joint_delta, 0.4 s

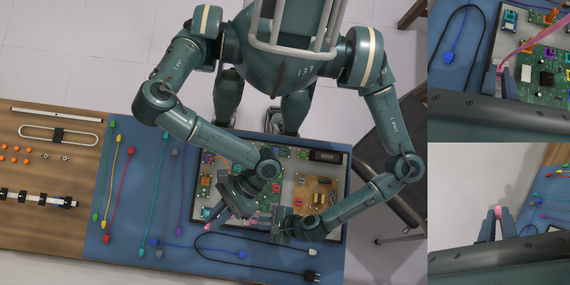R joints 126 14 -113 103 -115 100 -35, 539 -119 325, 72 -52 -46, -69 -58 -43, 13. L joints 74 34 -90 84 115 -47 124, 511 17 53, 1 -71 -70, -100 -1 -1, 11. Torso joints 315. Base. Camera 565 -120 1420, -21 -2 -98, -15 99 1

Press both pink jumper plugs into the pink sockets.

R500499500499500500499487 L495501500495503492491489 B500500500
